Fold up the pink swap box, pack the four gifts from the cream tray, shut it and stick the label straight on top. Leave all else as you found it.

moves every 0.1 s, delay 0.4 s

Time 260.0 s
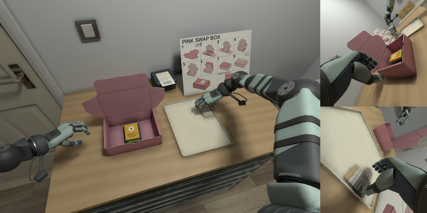C549 R558646378494597522403500475068t513500605i517580605m503580605r489580602e584566314 L432624323532587538444550434029t512481605i518440605m503440605r490440602e376567229 E486549

R501514498
R500513498
R499508499
R498505498
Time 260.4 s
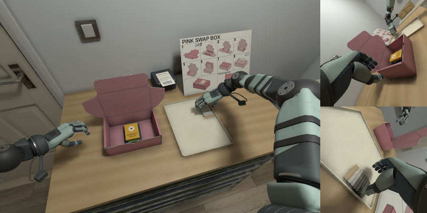C549 R558647378494597522403500475068t513500605i517580605m503580605r489580602e584566314 L432624323532587538444550434029t512481605i518440605m503440605r490440602e376567230 E486549

R497503498
R496502497
R495502497
R494501497
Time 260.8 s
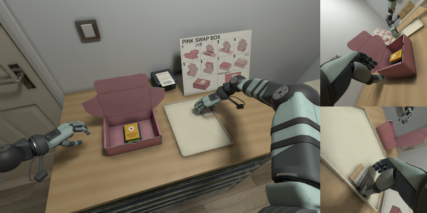C549 R558652378494597522403500475068t513500605i517580605m503580605r489580602e583570314 L432624323532587538444550434029t512481605i518440605m503440605r490440602e376567230 E486549

R494500497
R496499497
Rt501502500
hold
